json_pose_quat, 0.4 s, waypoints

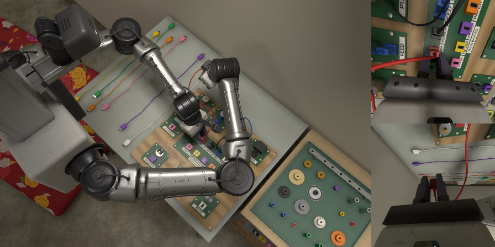R 540 -143 175, 8 43 -90, -99 -10 -14, 17. L 403 -265 49, 5 -43 -90, -99 -10 0, 17. Base. Camera 106 -503 1185, 24 25 -94, 75 -66 1
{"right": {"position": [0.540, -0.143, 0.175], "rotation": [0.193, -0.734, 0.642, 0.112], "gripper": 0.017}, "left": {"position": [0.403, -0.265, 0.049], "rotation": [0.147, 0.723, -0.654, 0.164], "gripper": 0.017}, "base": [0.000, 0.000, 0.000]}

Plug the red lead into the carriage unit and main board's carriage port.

{"right": {"gripper": 0.000}, "left": {"position": [0.403, -0.264, 0.051], "rotation": [0.147, 0.723, -0.654, 0.165], "gripper": 0.032}}
